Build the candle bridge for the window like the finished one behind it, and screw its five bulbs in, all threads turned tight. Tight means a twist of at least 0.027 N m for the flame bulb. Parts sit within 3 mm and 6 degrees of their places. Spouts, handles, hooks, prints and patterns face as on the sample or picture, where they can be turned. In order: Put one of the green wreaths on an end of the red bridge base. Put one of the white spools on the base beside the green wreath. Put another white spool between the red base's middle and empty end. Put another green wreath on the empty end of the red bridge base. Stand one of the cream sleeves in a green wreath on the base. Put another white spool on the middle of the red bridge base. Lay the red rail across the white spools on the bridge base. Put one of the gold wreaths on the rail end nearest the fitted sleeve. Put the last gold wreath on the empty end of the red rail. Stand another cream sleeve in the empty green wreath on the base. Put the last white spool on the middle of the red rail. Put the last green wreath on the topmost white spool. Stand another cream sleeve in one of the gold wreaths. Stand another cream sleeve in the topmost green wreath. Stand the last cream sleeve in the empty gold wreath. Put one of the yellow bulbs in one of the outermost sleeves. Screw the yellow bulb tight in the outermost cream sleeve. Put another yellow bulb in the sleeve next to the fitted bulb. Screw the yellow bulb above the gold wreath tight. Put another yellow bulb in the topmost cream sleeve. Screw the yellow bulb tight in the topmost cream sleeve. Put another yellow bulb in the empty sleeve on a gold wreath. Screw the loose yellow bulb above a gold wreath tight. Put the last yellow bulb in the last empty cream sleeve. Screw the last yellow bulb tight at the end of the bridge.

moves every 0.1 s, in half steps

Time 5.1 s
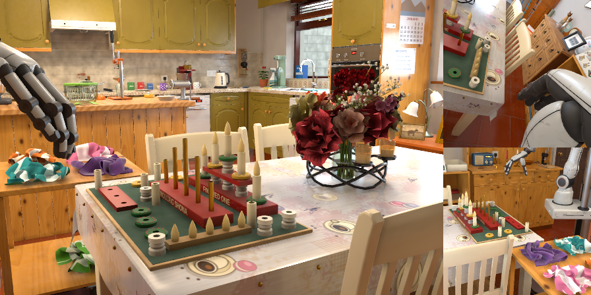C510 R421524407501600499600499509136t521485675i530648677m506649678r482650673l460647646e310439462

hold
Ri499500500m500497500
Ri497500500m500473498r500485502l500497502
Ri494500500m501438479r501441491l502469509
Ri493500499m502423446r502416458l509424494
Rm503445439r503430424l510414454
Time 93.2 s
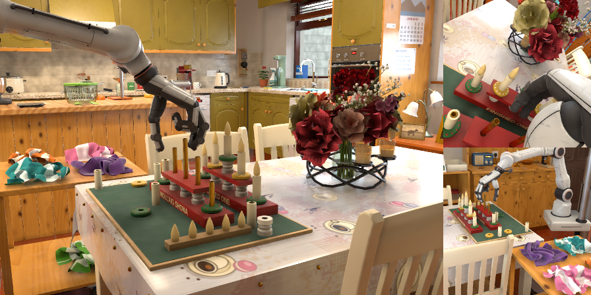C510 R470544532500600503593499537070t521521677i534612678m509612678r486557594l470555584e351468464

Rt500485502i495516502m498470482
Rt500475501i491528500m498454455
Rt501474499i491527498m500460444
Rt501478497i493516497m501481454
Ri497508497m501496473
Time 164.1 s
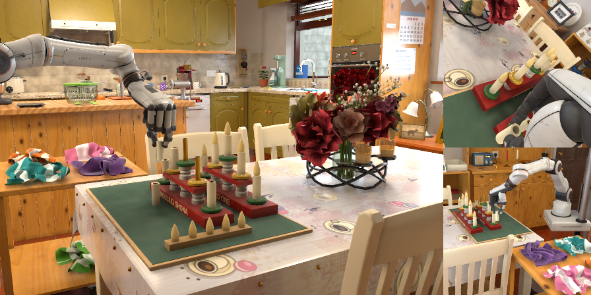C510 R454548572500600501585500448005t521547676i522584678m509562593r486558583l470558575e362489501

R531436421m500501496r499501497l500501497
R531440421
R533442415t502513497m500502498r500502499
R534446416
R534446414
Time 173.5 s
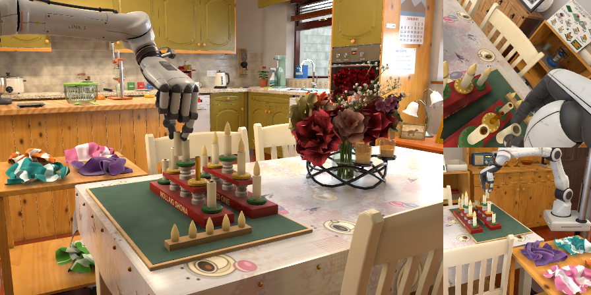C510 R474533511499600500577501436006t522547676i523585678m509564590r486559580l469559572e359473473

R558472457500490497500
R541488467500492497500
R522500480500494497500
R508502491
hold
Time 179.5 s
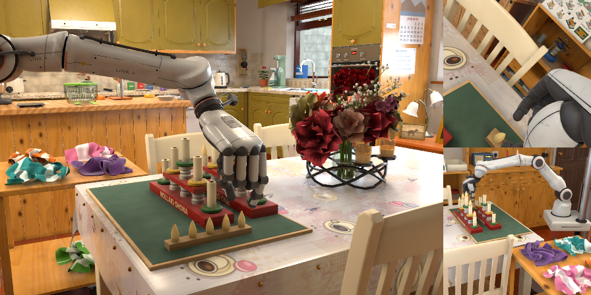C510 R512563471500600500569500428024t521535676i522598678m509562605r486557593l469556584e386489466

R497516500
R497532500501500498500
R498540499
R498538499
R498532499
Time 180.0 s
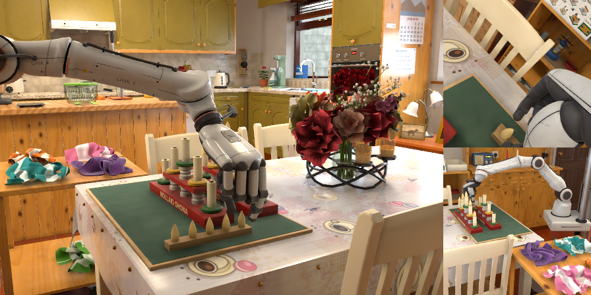C510 R512571471500600500569500428024t521535676i522598678m509562605r486557593l469556584e387490466

R498522499
R498514499
R498506499
hold
hold
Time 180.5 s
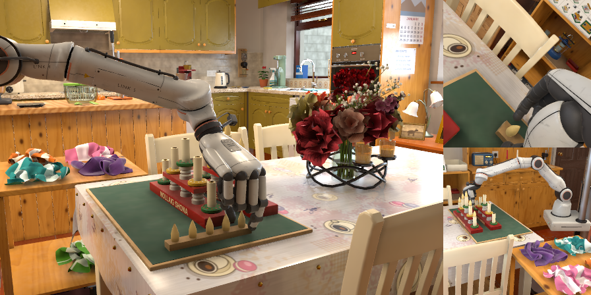C510 R512576471500600500569500428024t521535676i522598678m509562605r486557593l469556584e387491466

hold
Rt500505500i499495500
Rt500510500i500489500
Rt500511500i500488500
Rt500510500i501487500
Rt500508500i501494500
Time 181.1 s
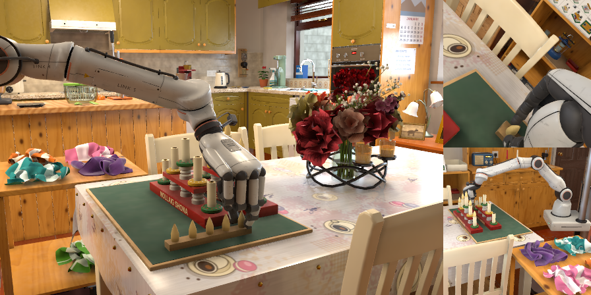C510 R512576471501600500569500428004t522547676i522584679m509562606r486557593l469556584e387491466

Rt500502500i501495500
Ri500496499
Rt501504498i501491497m500500497r500500498l501500498
Rt501510497i502488496m500499495r500500496l501501496
Rt501512496r500500496
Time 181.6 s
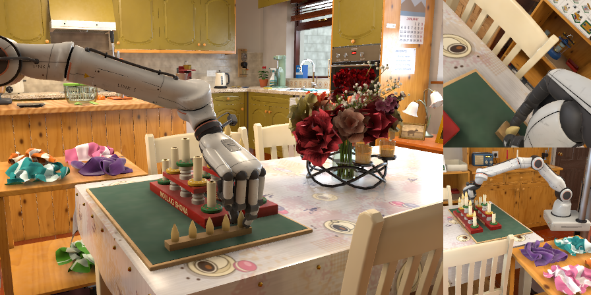C510 R512576471501600500569500428002t522548676i523581678m509562602r486557590l470557581e387491466

R498490499t501512497i502489497m500500495r500500496l501501496
R498478499m500500495r500500496l501501497
R493460505r500501496l501501497
R484440513500498500500m500500496r500501496l500501497
R472422524500496500500m500500496r500501496l500501497
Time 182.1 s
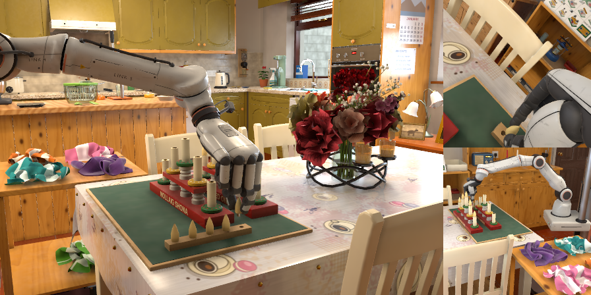C510 R510566473501600500570500429002t521548676i523581678m509562595r486558584l470558576e385488466

R459418533500494500500
R451426542499494502500t502511497m500500496r499501496l500501497
R444430550499494502500
R447446547502494501500m500501497r499502498
R455470538502494501500
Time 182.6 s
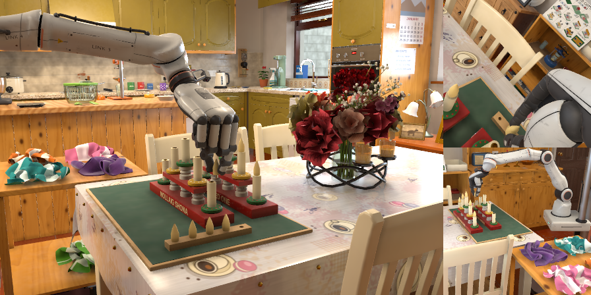C510 R498549484501600500573499432002t521548676i523581678m509562591r486559580l469560573e373479468

R467492527m500502498r500502499l500500499
R481508516500498503500
R492512506
hold
R497498497
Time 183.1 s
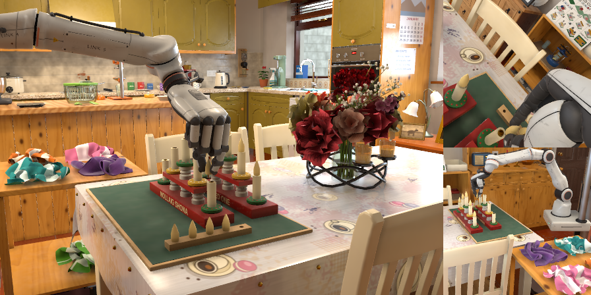C510 R494550489500600500575500434003t521548676i523581678m509564589r486561579l468560572e370477469

hold
hold
R503500503501500498500
R508502506
R506506505503500500500
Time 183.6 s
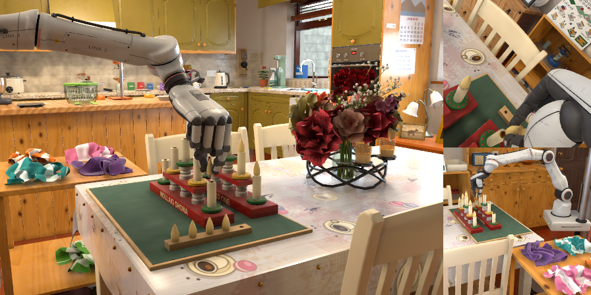C510 R495550490501600500575500434003t521548676i523581678m509564589r486561579l468560572e371478469

R503508503
R501508498
R500508497
R498506496t503512497
R498506496
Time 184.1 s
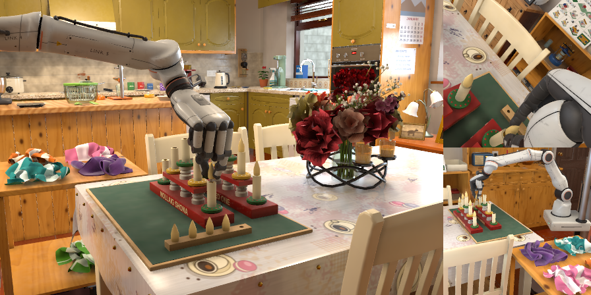C510 R495553490501600502575501434003t522548676i523581678m509564589r486561579l468560572e371478469

R498504496
R498502499
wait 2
Rt501512497m500500501r500500501l500500501
Rt500500499i500500499m500500502r500499502l500499502
Rt500495500i501505500m500499504r500499503l501499503
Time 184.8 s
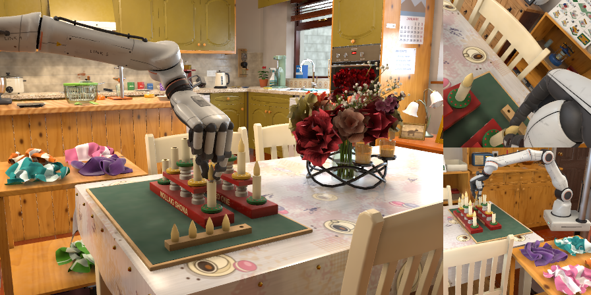C510 R495553490501600501575501434004t522548676i523582678m509564590r486560580l468559573e371478469

Rt496496500i504504500m500499504r500499503
Rt491499500i509501500m500500503r500500503l501500502
Rt486505500i512496500m500500503r500500503l500500502
Rt488508500i511493500
Rt495508500i505492500m500500502r500499502l500499502
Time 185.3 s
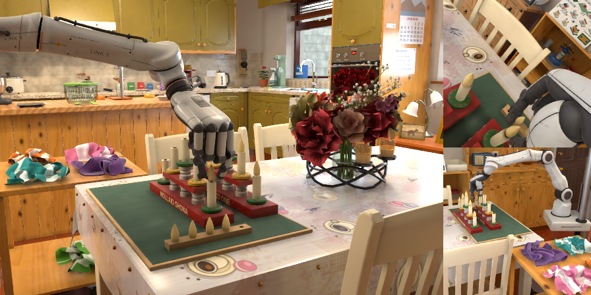C510 R495554490501600501575501434005t510547676i535583678m509564595r486560585l469559576e371478469

Rt504510499i498490498m500500502
Rt510512498i494487496
Rt512508499r500500501l501500501
Ri495492497
Rt511507499m500500501r500500501
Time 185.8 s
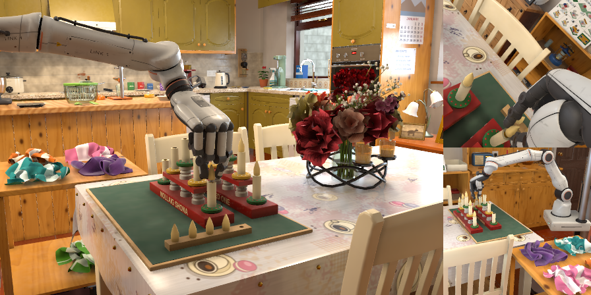C510 R495554490501600501575501434000t510554676i535575678m509563597r486559587l469558578e371478469

Rt511508498i494491497
R498500499t512509497i495491496
Rt513510496i495490495
Rt512512496i496489495r500500501
Ri496488495
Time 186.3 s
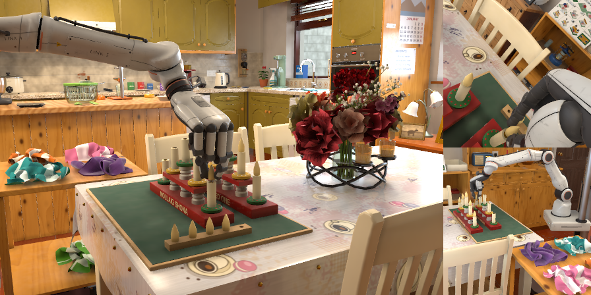C510 R495554490501600501575500434001t517549677i528580678m509563598r486559587l469558579e371478469

Rt510514496
Rt505500499i497501500
Rt503498499i498503500
Rt502496499i498505500
R498498499t499497500i501504500
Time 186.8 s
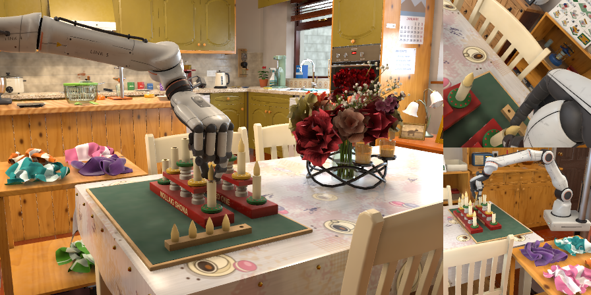C510 R495554490501600501575501434007t523546676i522583678m509564598r486559588l469558579e371478469

Rt493499500i507502500l500500501
Rt487503500i513497500
Rt485507500i513493500
Rt490508500i508492500
Rt500510500i501491499
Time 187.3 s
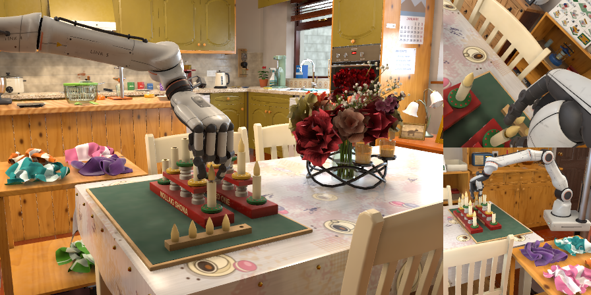C510 R495554490501600502575501434001t507550677i537579679m509564598r486559588l469558580e371478469

Rt508512499i495488497
Rt511512498i494487496
Rt511507499i495492497m500500501
Rt511507499
Rt511507498i495492496
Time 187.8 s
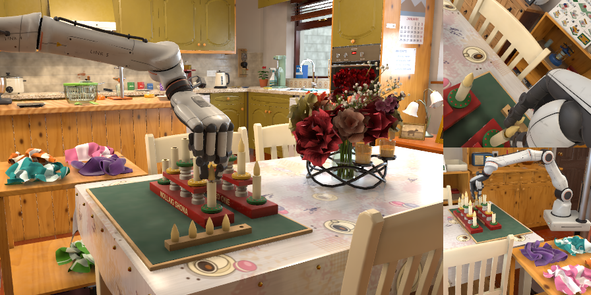C510 R495554490501600501575500434000t511553677i534576679m509563599r486559588l469558580e371478469

Rt512509497i495491496
Rt512510496i494490495
Rt512511496i495489495
Rt512513496i496488495
Ri497487495
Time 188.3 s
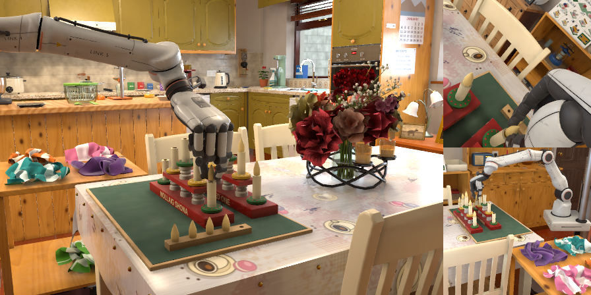C510 R495554490501600501575501434002t519548677i526580679m509564599r486559588l469558580e371478469

Ri499487496
Rt503499499i498502500
Rt502496499i499505500
Rt501496499
R498498499t496498500i505503500
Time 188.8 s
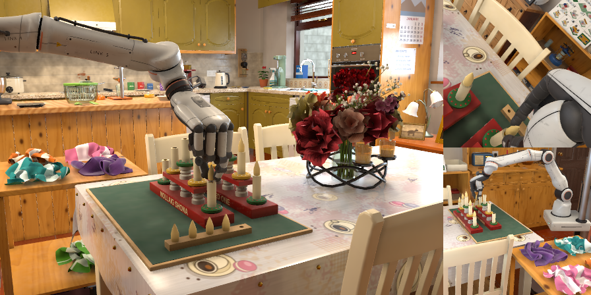C510 R495554490501600501575500434008t523545676i522584678m509564599r486559588l469558580e371478469

Rt489501500i511499500
Rt485506500i514495500
Rt487508500i511493500
Rt496509500i504492499
Rt505511499i497489498
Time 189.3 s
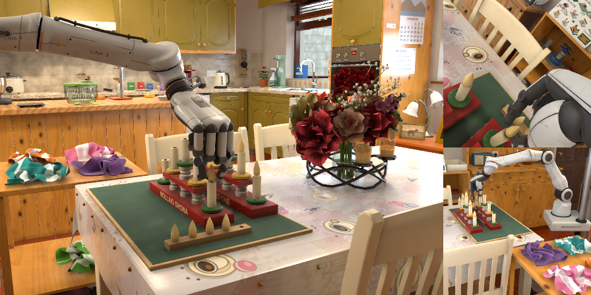C510 R495554490501600502575501434000t507550677i538580679m509564599r486559588l469558580e371478469

Rt510512498i493487496
Rt512507499i495491497
Ri496492497
Rt511507498i496492496
Rt511509497i495491496
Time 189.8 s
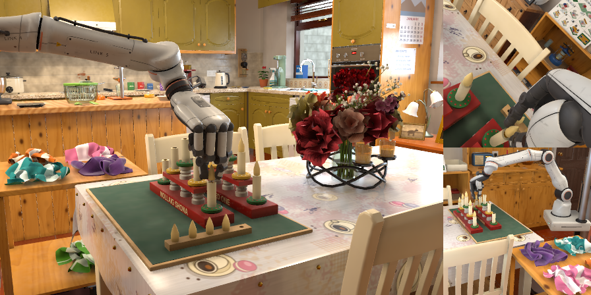C510 R495554490501600501575501434000t512552677i534577679m509564599r486559588l469558580e371478469

Rt511510497i494490496
Rt512511496i495490495
Rt512512496i495489495
Rt511513495i496488495
Ri498487496
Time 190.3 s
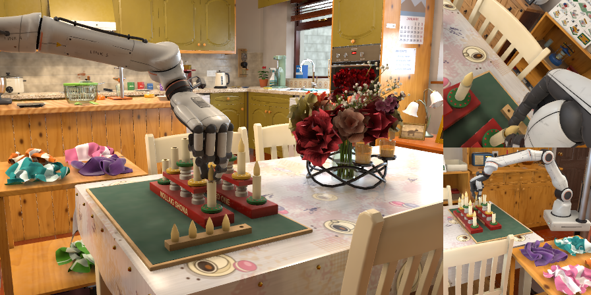C510 R495554490501600501575501434002t519549677i526580678m509564599r486559588l469558580e371478469

Rt504500499i498501500
Rt502497500i499504500
Rt501496500i499505500
Rt498497500i502504500
R498500499t491500500i508501500
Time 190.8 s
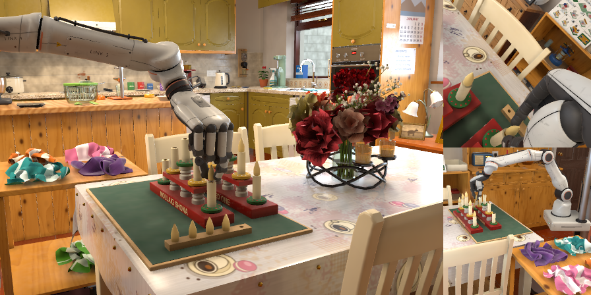C510 R495554490501600501575500434009t523544677i523585678m509564599r486559588l469558580e371478469

Rt486504500i513496500
Rt485508500i513493500
Rt492508500i507492500
Rt502510499i500491498
Rt509512498i494488496
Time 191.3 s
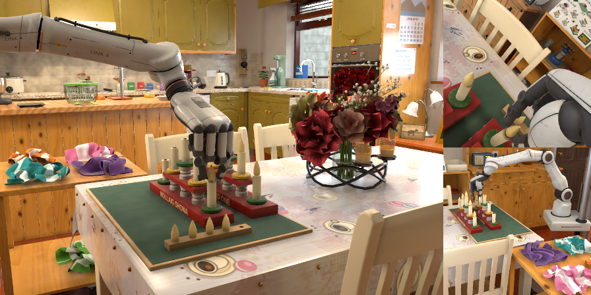C510 R495554490501600501575501434000t507553677i537576678m509564599r486559588l469558580e371478469

Rt511512498i494487496
Rt511507499i495491497
Ri496492497
Rt512508498i495492496
Rt512509497i495491496
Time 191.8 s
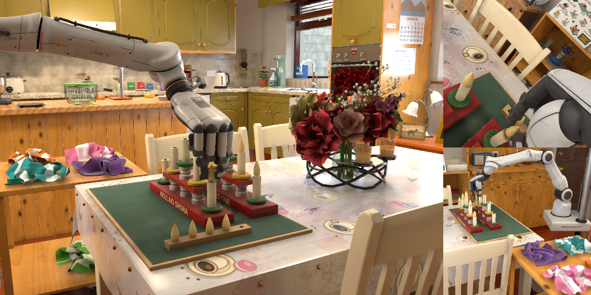C510 R495554490501600501575500434000t511553677i533577679m509564599r486559588l469558580e371478469

Rt512510496i495490495
Rt511511496i495489496
Rt511513495i496488495
Rt510514496i497487496
hold
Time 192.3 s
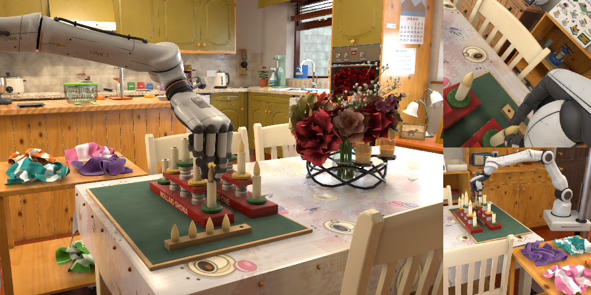C510 R495554490501600501575500434003t521548677i524580678m509564599r486559588l469558580e371478469

Rt503499500i499503500
Rt501496500i499505500
Rt499496499i500505499
Rt494498499i506502500
Rt488502500i512499500
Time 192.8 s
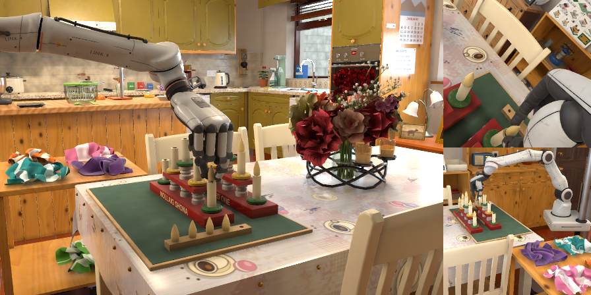C510 R495554490501600501575501434009t521544676i524585678m509564599r486559588l469558580e371478469

Rt485507500i514494500
Rt489508500i510493500
Rt497509499i502491499
Rt507511499i496489498
Rt511513498i494487496
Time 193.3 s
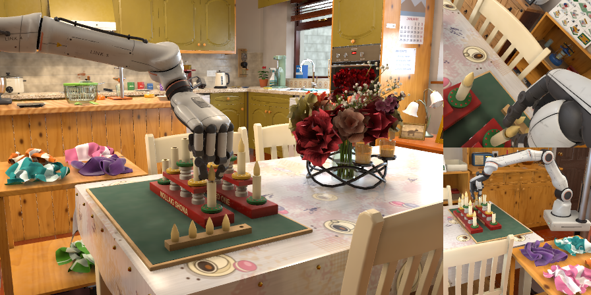C510 R495554490501600502575501434000t508554676i536575678m509564599r486559588l469558580e371478469

Rt511507499i495491497
Rt511507499
Rt512507498i495492496
Rt512508498i495491496
Rt512509497i494491496
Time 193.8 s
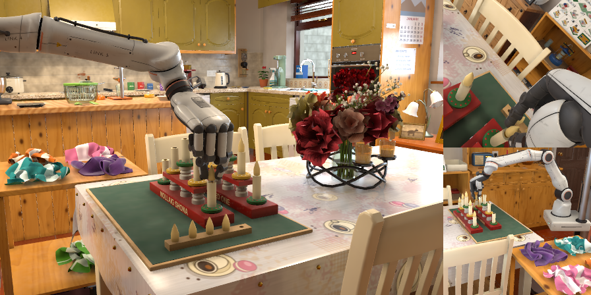C510 R495554490501600501575501434000t512552677i533577679m509564599r486559588l469558580e371478469

Rt512511496i495489495
Rt512512496i495489495
Ri496488495
Rt509514496
Rt503499499i498501500
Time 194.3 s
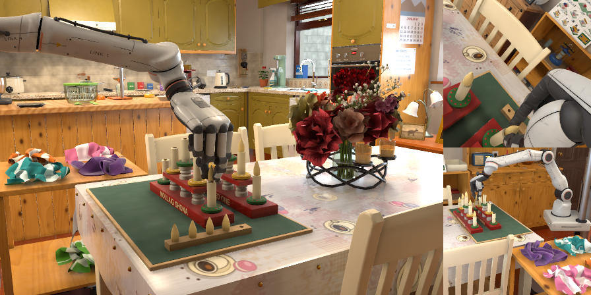C510 R495554490501600501575501434003t522548677i523581678m509564599r486559588l469558580e371478469

Rt502496499i500504500
Rt501496499i499505500
R498498499t496497500i503503500
Rt490501500i509500500
Rt485505500i514496500
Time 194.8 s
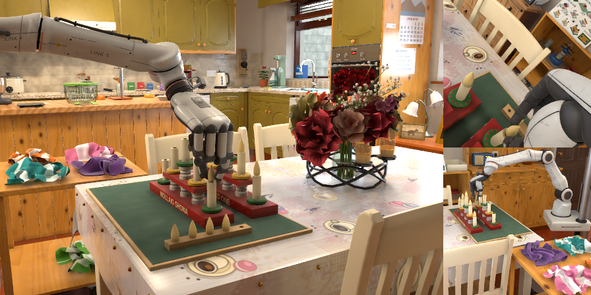C510 R495554490501600501575501434009t519544676i526585678m509564599r486559588l469558580e371478469

Rt487508500i513493500
Rt494509500i506492500
Rt503510499i498490498
Rt509512498i493487496
Rt512508499
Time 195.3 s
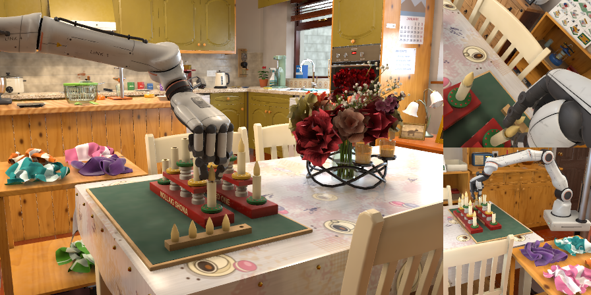C510 R495554490501600502575501434000t509555676i536575678m509564599r486559588l469558580e371478469

R498498499i495492497
Rt511507499
Rt511508498i495491496
Rt512509497i495490496
Rt513510496i495490495
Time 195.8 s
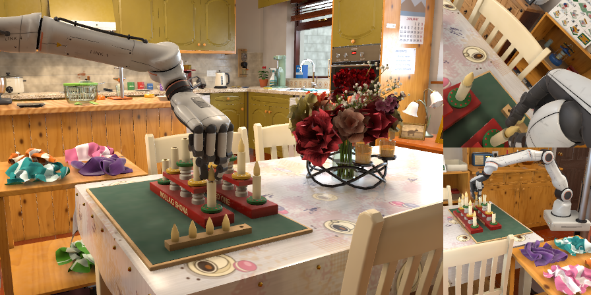C510 R495554490501600501575501434000t513551677i531579679m509564599r486559588l469558580e371478469

Rt512511496i495489495
Rt511513495i496488495
Rt510514496
Rt504500500i498501500
Rt503498500i499503500
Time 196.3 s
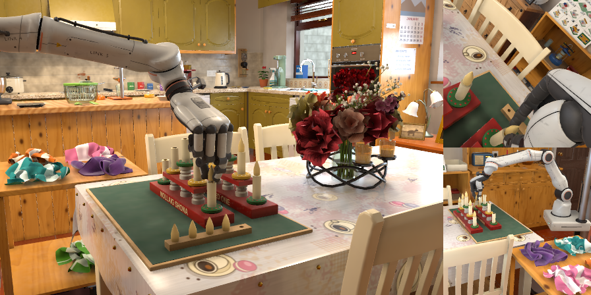C510 R495554490501600501575501434003t522548677i523581678m509564599r486559588l469558580e371478469

Rt502496499i499505500
Rt499497500i501503500
Rt492499500i506501500
Rt486503500i512497500
Rt485507500i513494500
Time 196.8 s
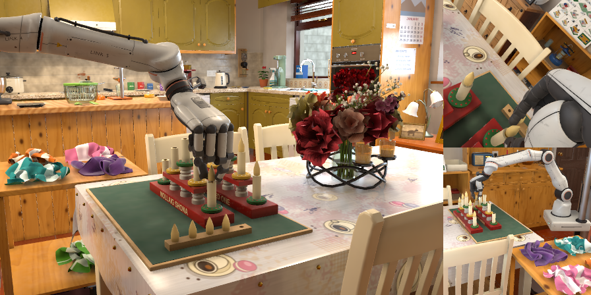C510 R495554490501600501575501434008t516545677i529584679m509564599r486559588l469558580e372478469

Rt491508500i509493500
Rt500510499i501491498
Rt508512498i496488497
Rt511512498i494487496
Rt511507499i495491497
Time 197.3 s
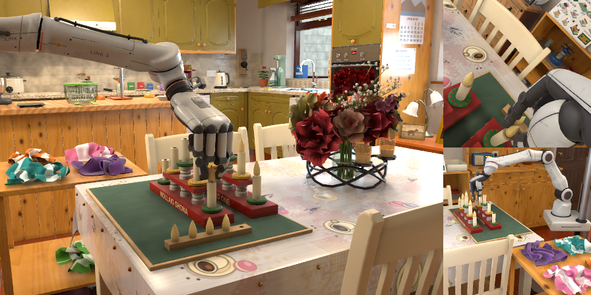C510 R495554490501600501575501434000t509555676i536575678m509564599r486559588l469558580e371478469

R498500499t511507499i495492497
Rt511507498i495492496
Rt512509497i495491496
Rt513510497i495490496
Rt513511496i495489495
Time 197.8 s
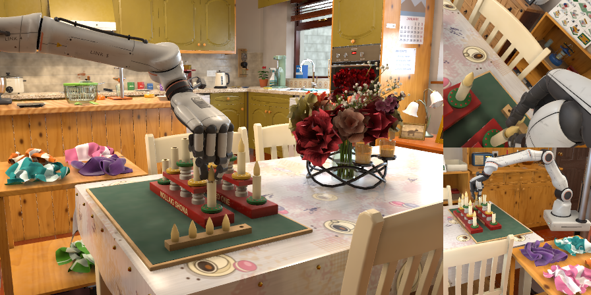C510 R495554490501600501575500434000t514550677i530579679m509564599r486559588l469558580e372478469

Rt512513495i496489495
Ri497488495
Rt509515496
Rt504499500i498502500
Rt502496500i498505500
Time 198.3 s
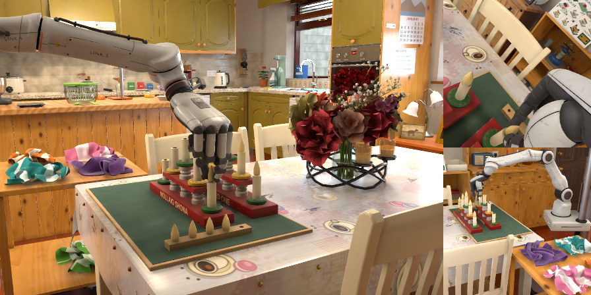C510 R495554490501600501575500434003t522548677i523581678m509564599r486559588l469558580e371478469

Rt501496499i499505500
Rt495497500i504503500
Rt489501500i511499500
Rt485506500i514495500
Rt487508500i511493500
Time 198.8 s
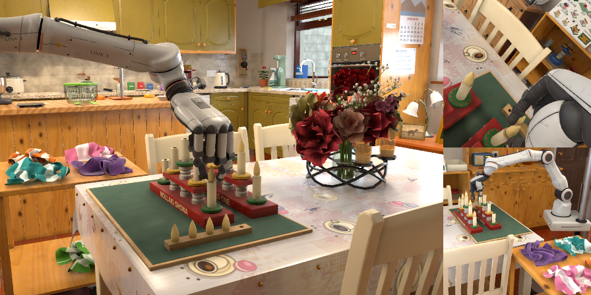C510 R495555490501600501575501434006t512546677i533583678m509564599r486559588l469558580e372479469

Rt496509499i504492499
Rt505511499i497489498
Rt511513498i494487496
Rt512507500i495491498
Rt511507499
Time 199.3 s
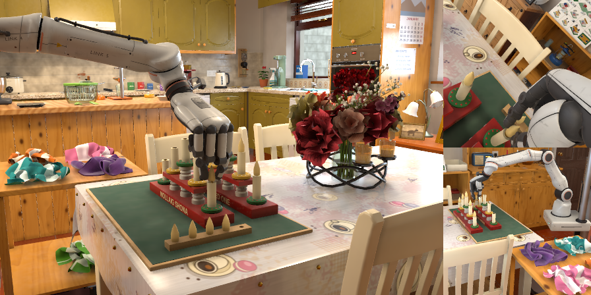C510 R495554490501600501575501434000t510554677i535575678m509564599r486559588l469558580e372478469

Rt511507498i495492496
Rt511509497
R498500499t511510496i494491495
Rt512511496i494490495
Rt512512496
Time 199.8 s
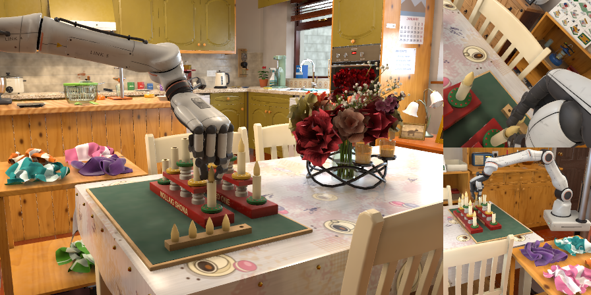C510 R495555490501600501575501434000t514550677i530579678m509564599r486559588l469558580e372478469

Rt511513496i496488496
Rt509514496
Rt504500499i498501500
Rt502497499i500503500
Rt501496500i499505500
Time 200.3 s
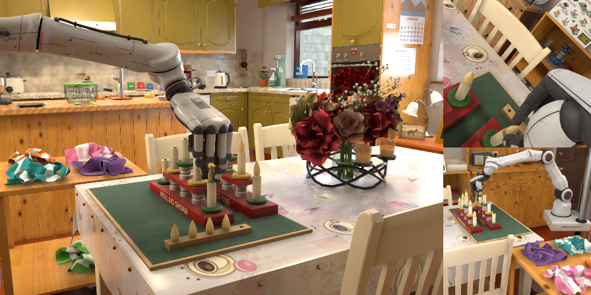C510 R495555490501600501575500434004t523547677i523582679m509564599r486559588l469558580e371478469

Rt498497500i502503500
Rt491500500i508501500
Rt486504500i513496500
Rt485507500i513493500
Rt492508500i507492500
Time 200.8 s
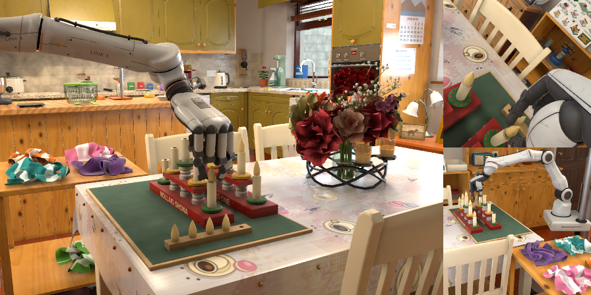C510 R495555490501600501575501434006t512546677i533583679m509564599r486559588l469558580e372479469

Rt502510499i500491498
Rt509512498i494488496
Rt511512498i494488496
Rt511507499i495492497
Rt511507499
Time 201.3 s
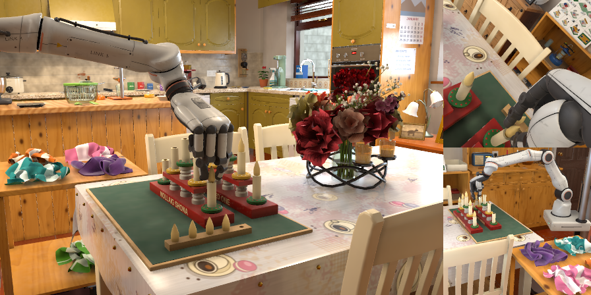C510 R495554490501600501575501434000t510554677i534576678m509564599r486559588l469558580e372478469

Rt512508498i496491496
Rt512509497i495491496
Rt512510496i494490495
Rt512511496i494489495
Rt511513496i495488496
